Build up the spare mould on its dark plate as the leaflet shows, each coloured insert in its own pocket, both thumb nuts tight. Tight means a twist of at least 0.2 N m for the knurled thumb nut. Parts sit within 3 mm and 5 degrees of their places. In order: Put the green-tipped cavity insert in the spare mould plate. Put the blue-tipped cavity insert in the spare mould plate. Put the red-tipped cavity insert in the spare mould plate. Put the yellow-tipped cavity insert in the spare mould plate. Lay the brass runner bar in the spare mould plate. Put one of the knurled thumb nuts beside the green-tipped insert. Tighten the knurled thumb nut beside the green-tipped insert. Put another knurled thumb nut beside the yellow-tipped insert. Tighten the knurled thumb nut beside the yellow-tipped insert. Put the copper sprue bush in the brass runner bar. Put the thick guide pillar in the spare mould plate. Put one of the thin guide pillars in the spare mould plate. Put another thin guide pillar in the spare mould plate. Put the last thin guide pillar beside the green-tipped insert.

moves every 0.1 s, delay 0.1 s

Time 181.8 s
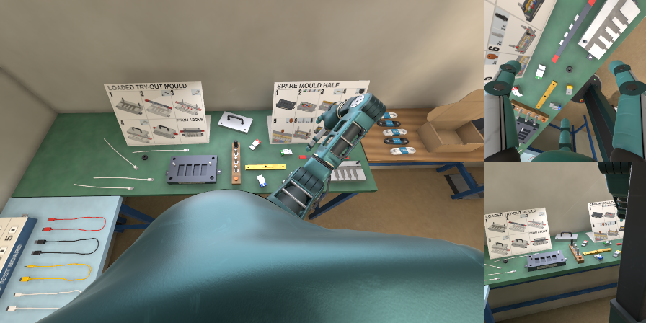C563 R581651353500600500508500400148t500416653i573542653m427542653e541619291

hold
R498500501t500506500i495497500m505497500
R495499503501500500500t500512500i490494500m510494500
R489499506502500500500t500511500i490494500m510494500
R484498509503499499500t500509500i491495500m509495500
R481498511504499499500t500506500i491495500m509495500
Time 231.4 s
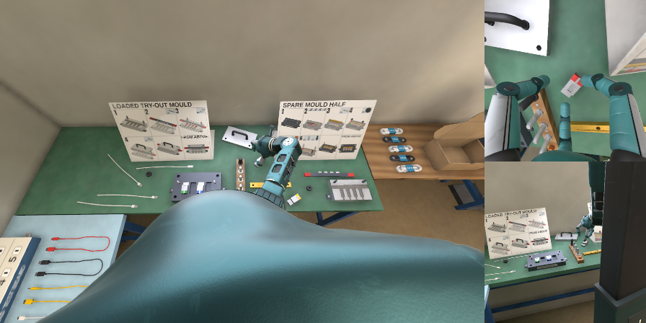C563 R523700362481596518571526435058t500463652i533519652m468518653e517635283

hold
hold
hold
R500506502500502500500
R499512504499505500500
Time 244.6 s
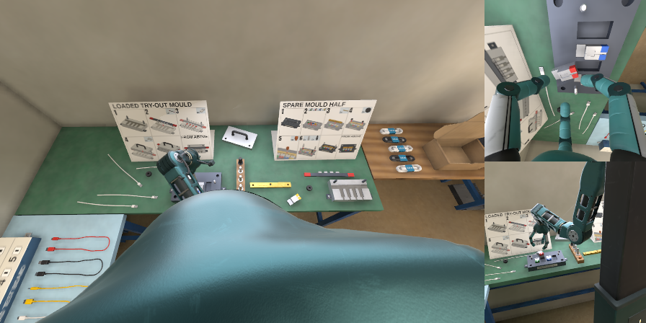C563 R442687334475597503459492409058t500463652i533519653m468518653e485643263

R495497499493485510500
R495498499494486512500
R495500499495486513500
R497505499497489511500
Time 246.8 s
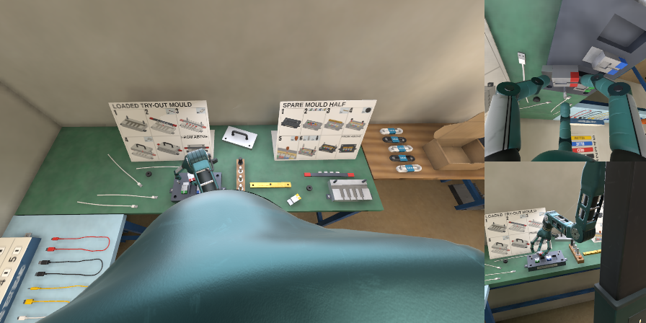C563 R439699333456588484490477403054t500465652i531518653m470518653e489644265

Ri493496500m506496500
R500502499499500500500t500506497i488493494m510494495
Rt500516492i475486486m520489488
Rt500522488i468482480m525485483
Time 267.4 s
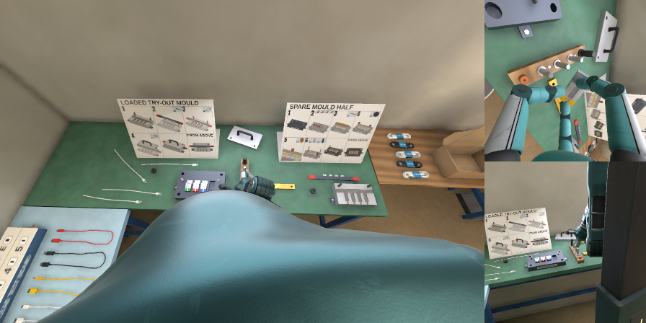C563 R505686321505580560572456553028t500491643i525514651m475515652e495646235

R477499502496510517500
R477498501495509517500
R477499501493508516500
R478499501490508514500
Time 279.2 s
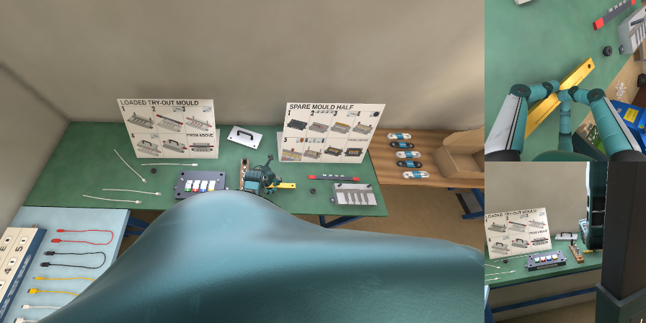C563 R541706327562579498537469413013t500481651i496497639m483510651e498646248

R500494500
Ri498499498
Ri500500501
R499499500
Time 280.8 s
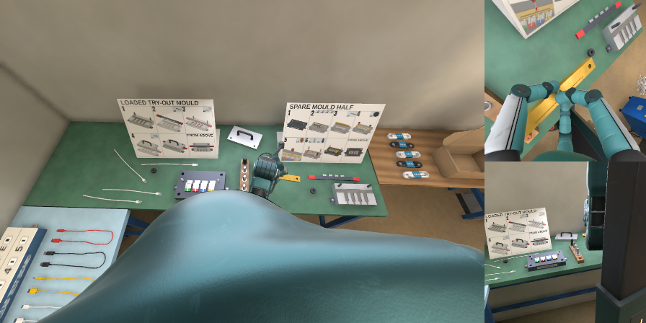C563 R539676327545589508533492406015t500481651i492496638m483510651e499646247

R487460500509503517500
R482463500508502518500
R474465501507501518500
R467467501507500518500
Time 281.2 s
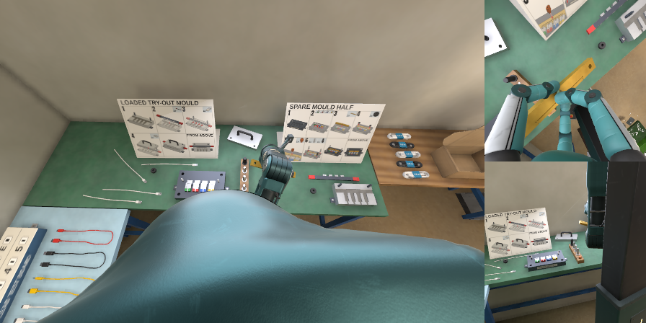C563 R531661327522596518529511405016t500481651i492495637m483510651e501646251

R458473502505498515500
R450478502502497512500
R445484503499497505500
R444488503496497498500
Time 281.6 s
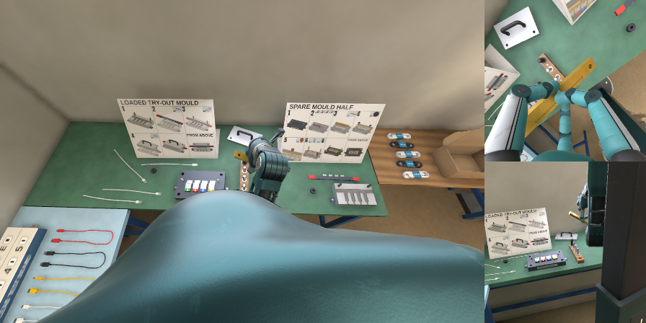C563 R509652328507597522530519407016t500481651i492495637m483510651e500646254

R446492504494498491500
R451493504492498486500
R455494503491498484500
R457493503492498483500
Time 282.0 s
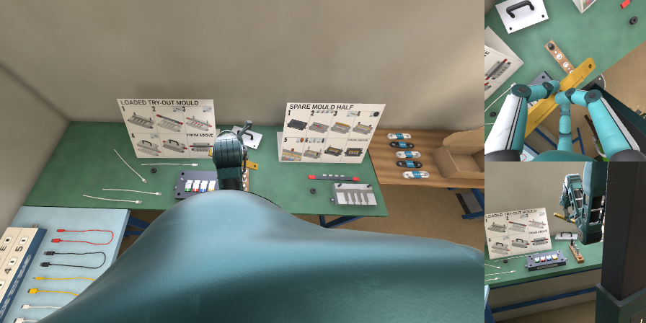C563 R492649329523596512535504406016t500481651i492495637m483510651e494644263

R457494502493498483500
R457494502493498483500
R456494502492496483500
R455493502492495484500
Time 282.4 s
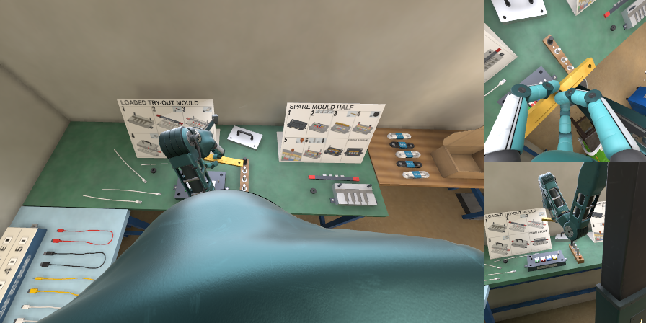C563 R473647330549587503537482409016t500481651i492495637m483510651e480640272

R455493502493495487500
R458493502495496490500
R466494501497498494500
R475495500498499497500
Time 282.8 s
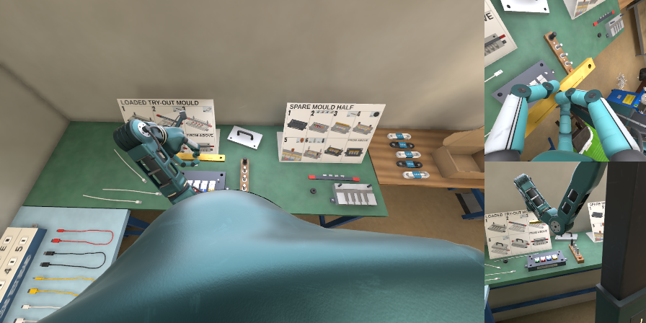C563 R459645331560580500538471412016t500481651i492495637m483510651e467634277

R484497500
R490497500
R496498500
hold
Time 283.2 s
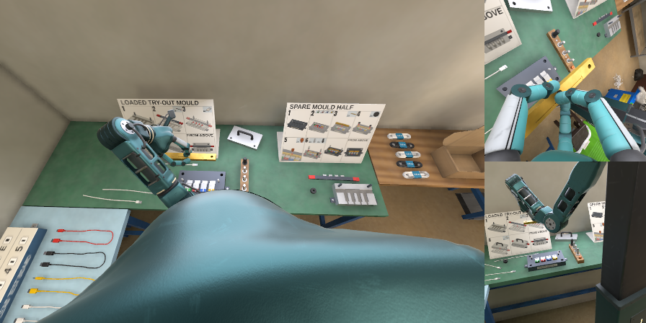C563 R454644331561579499538470412016t500481651i492495637m483510651e464632279

R500499500
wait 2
R500501500
R500506500e499507500
R500513499e499515500
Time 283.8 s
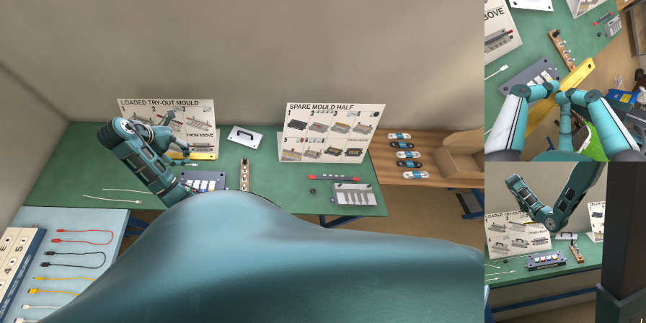C563 R454645331560580499538470412016t500481651i492495637m483510651e464631278

R500518499e499521501
R499522500e499522500
R500527500e501524499
R500527500e501524498
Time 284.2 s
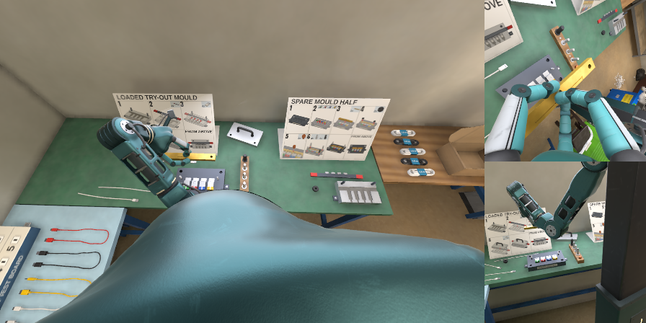C563 R454645331561580499538470412016t500481651i492495637m483510651e464632278

R500523500e500523499
R500520500e499521500
R500519499e499521500
R500520499e499521500
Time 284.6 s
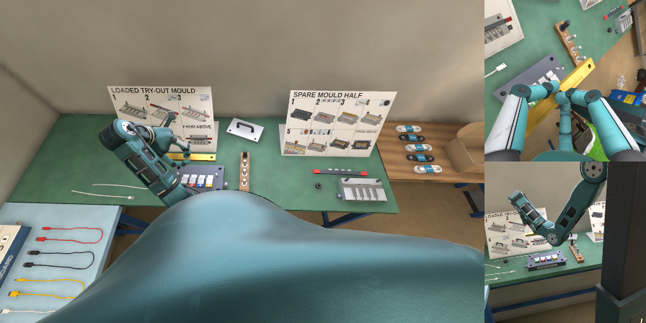C563 R454646331560580499538470412016t500481651i492495637m483510651e464632278

R500521499e499521500
R500520500e499521500
R500520500e499521500
R500518500e499521501
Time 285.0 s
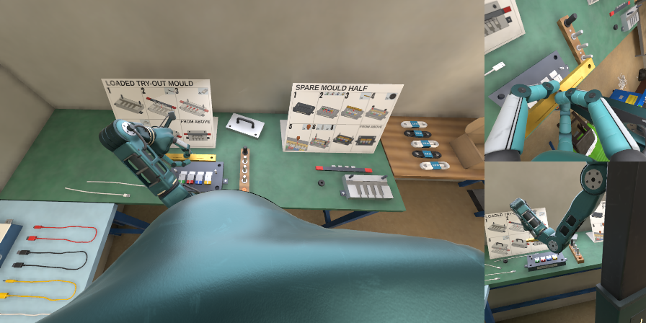C563 R454646331560580499538470412016t500481651i492495637m483510651e464631278

R500519500e499521501
R500520500e499521500
R500521499e499521500
R500520499e499521500
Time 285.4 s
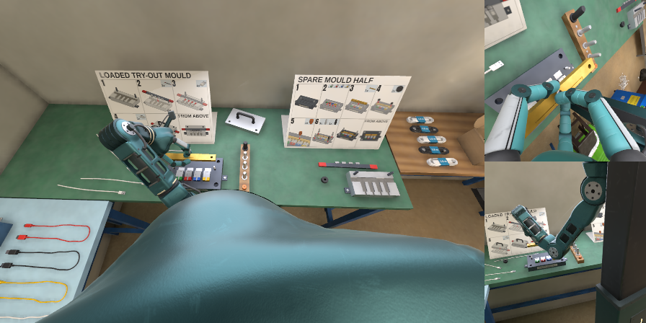C563 R454646331561580499538470412016t500481651i492495637m483510651e464632278

R500520499e499521500
R500520500e499521500
R500519500e499520501
R500515500e497519502
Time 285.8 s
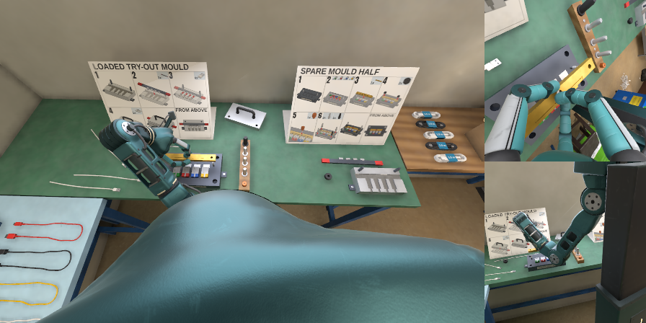C563 R454646331561580499538470412016t500481651i492495637m483510651e464632278

R500509500e497515503
hold
hold
R500499499
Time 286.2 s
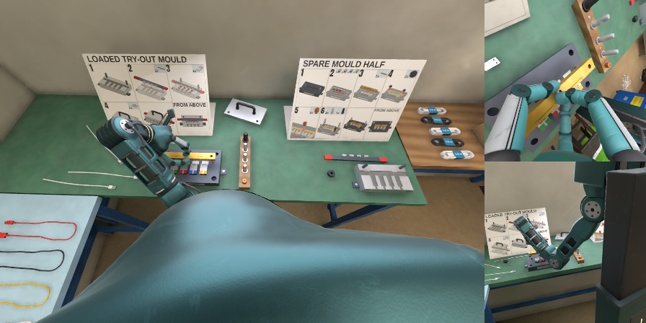C563 R454644331560580499538470412016t500481651i492495637m483510651e464632279

hold
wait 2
R500500500
R500502499
R500502499
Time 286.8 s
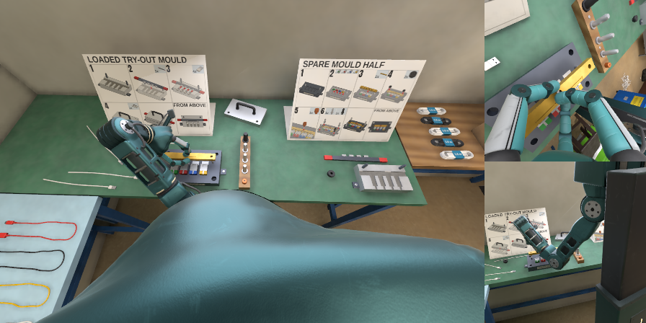C563 R454644331560580499538470412016t500481651i492495637m483510651e464632278

R499502499500500499500
hold
R500501500
R500501500
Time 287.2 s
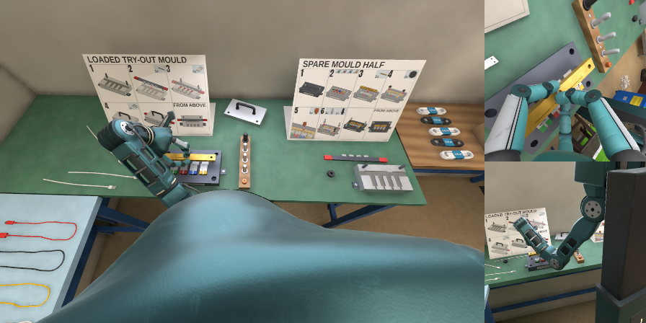C563 R454646331561579499537470412016t500481651i492495637m483510651e464632278

R500503499
R500504499
R500505499
R500505500
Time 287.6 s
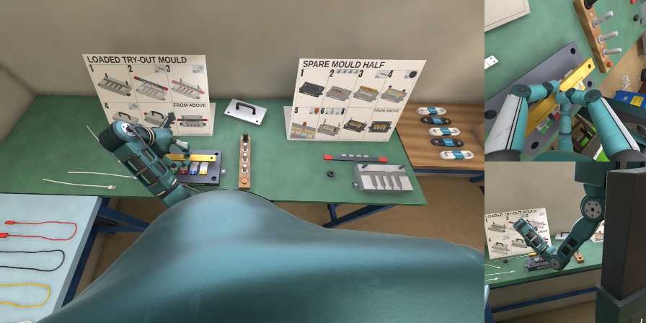C563 R454647331561579499537470412016t500481651i492495637m483510651e465633277

R500505500
R500505500
R500505500
R500504500
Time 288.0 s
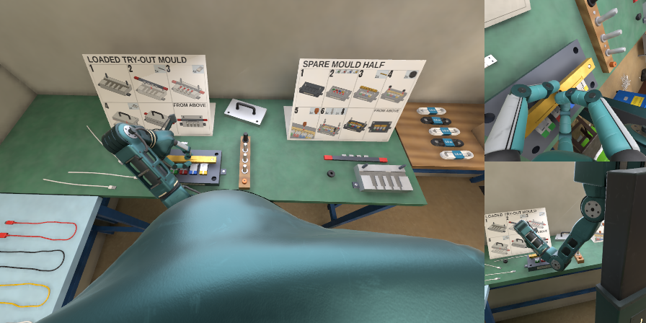C563 R454650331561579499537470412016t500481651i492495637m483510651e465633276

R500504499
R500504499
Rt500524487m528484481
R500498500
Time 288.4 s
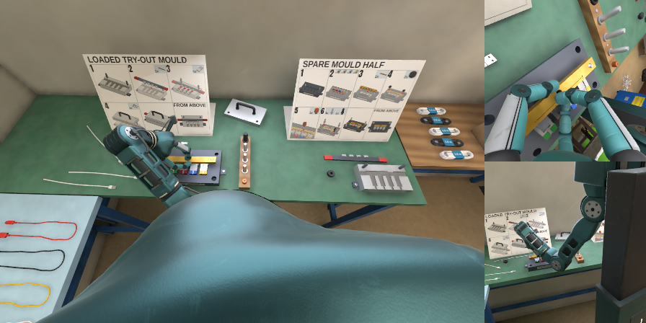C563 R454651331561579499537470412016t500480652i492495637m484509650e466634277

hold
hold
hold
R501499499
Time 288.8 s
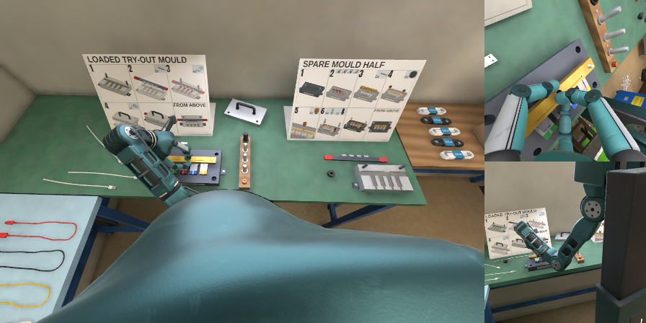C563 R454651331561579499538470412016t500480651i492495637m483510651e466633277

hold
R501500499t500514493m517490491
Rt500501499m502499499
R501499499t500499500i501500500m499500500
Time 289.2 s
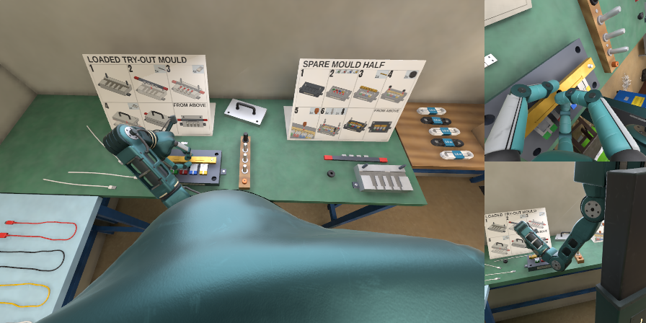C563 R454651331561579499538470412017t500479652i492495637m483510651e466634276

Rt500499499i502501500m498501500
Rt500499500i503502501
Rt500494501i518511510m494503501
R500499500t500496501i523514513m494504502
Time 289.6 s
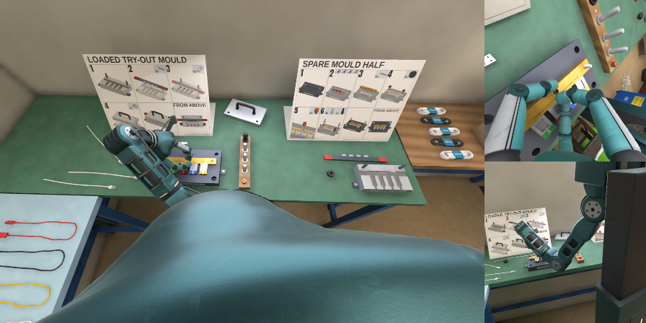C563 R454650331561579499538470412016t500476652i497498639m482511651e466634277

R500495500i523513512m493504502
R499489500501499502500i515509507m494503502
R497482501504497505500t500499500i509505503m498501500
R490479502506495507500t500498500i506504502
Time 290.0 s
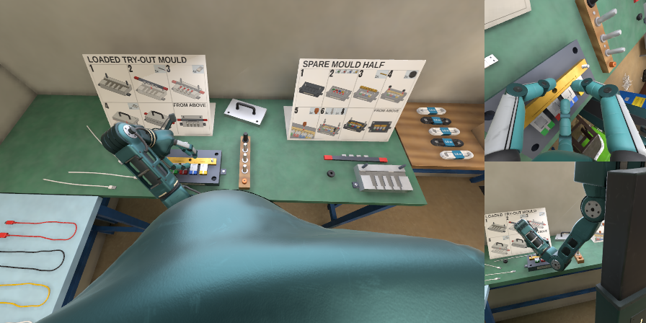C563 R453646331559581502540473412035t500474652i520511651m475515653e465633277

R479481505505493509500
R468486508501490511500
R459491511496488513500i502501500
R455494513493487513500
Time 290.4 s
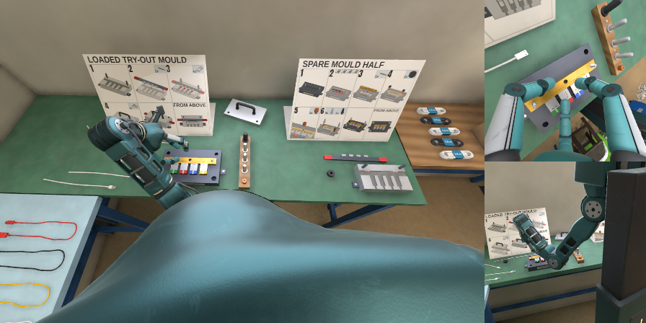C563 R441640334545589510555482418039t500472652i524514653m475514652e461630280

R453496514493487513500
R453498513493487514500
R452499513492487514500
R450500514492487514500
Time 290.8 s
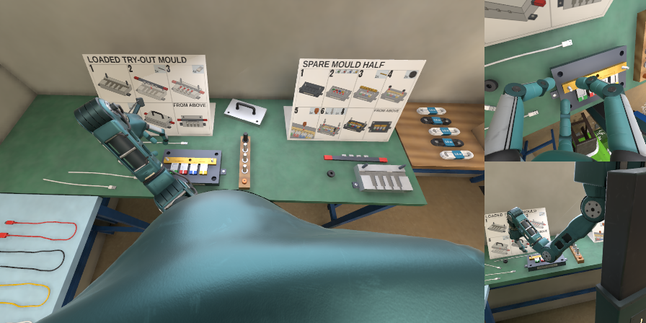C563 R421639340527596507571485432040t500472652i525514652m475514652e455622287

R448502515493488514500
R449505514494489514500
R454508513496490512500
R461512511497492510500
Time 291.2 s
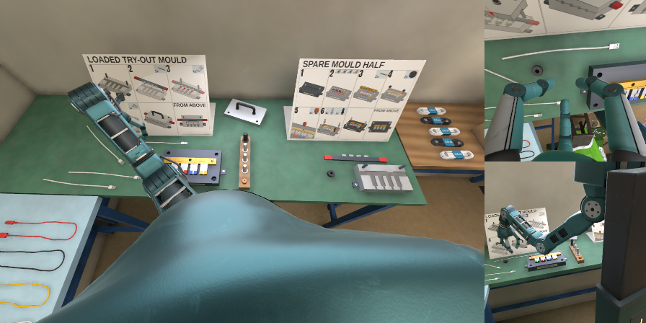C563 R400641345509600501583493445040t500472652i525514652m475514652e450613293

R470518509499494508500
R481521506500496506500
R491520503500498504500
R498516501500499503500
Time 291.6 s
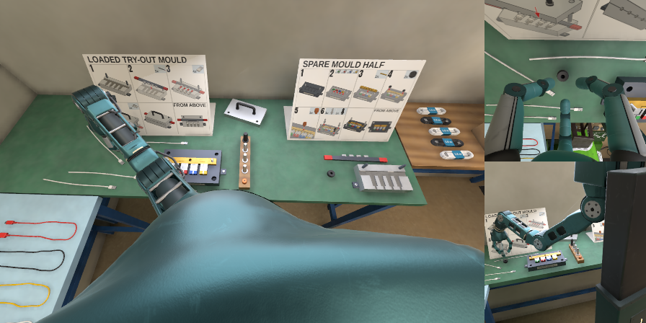C563 R391648348501600500587499451040t500472652i525514652m475514652e449611294

R500510500
R500506500
hold
R500502500
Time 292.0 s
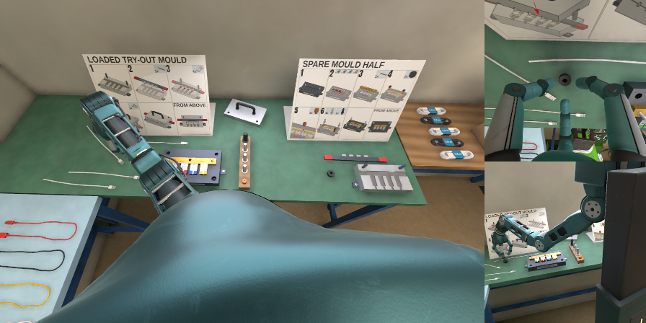C563 R390651348500600500587500451040t500472652i525514652m475514652e450613294

hold
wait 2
R501508500
R500517499
R500521499500499499500
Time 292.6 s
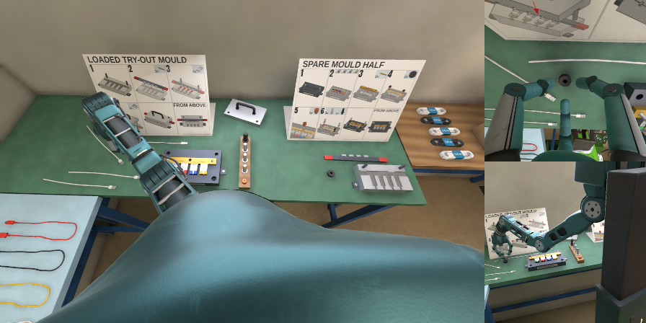C563 R391655348500600500587500451040t500472652i525514652m475514652e451614293

R499518500
R500514500500500500500
R501511500t500502500i498499500m502499500
R500506500t500508500i493496500m507496500
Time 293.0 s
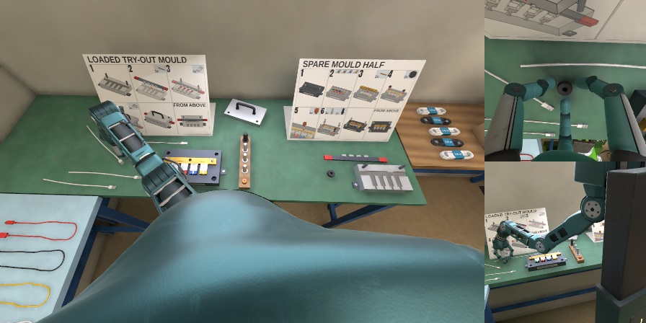C563 R391661347500600500587500451040t500472652i525514652m475514652e451615292

R500503500t500511500i490494500m510494500
R500501500t500502499i496498499m503498499
Rt500511495i486492493m514492493
Rt500520490i476486485m524486485
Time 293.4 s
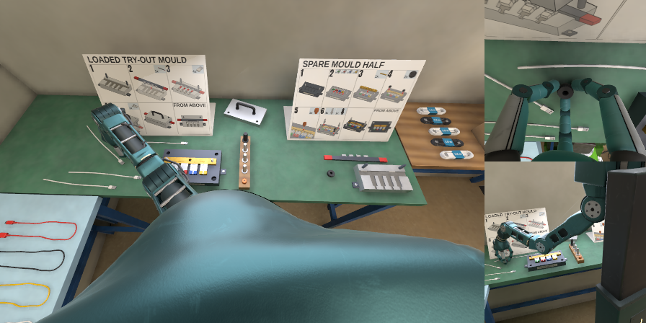C563 R391662348500600500587500451023t500480651i517510651m483510651e451615292

Rt500525486i470482478m530482478
Rt500521489i473484482m527484482
Rt500516493i479488488m521488488
hold
R500499500t500516492
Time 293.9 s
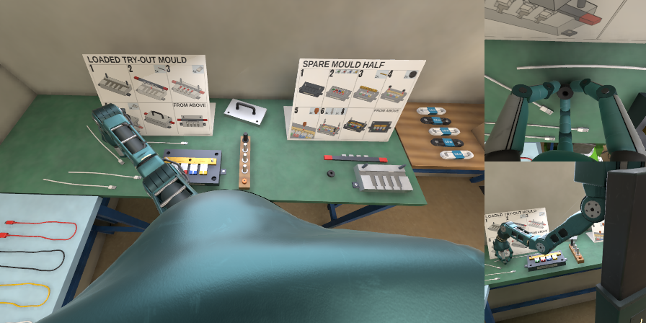C563 R391662348500600500587500451020t500482651i516509651m484509651e452615292

R500497500i479488487m521488487
R500494500
R500491500
R500489500
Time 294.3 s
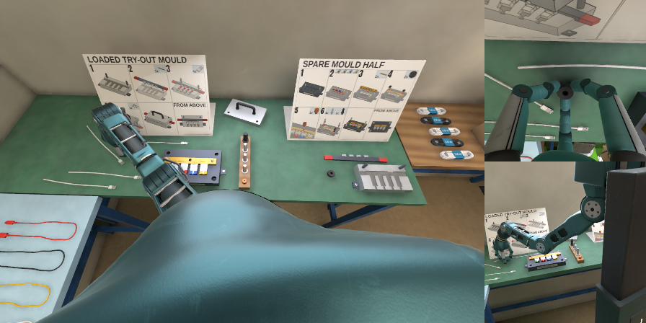C563 R391660348500600500587500451020t500482651i516509651m484509651e451615292

R500489500
R500490500
R500493500
R500495500
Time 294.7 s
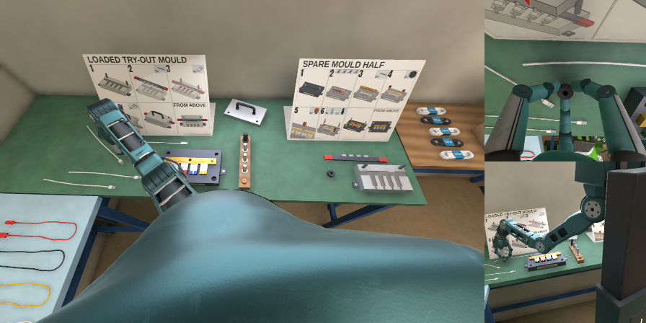C563 R391656348500600500587500451020t500482651i516509651m484509651e451614293

R500498500
hold
hold
R500499500
R500498500
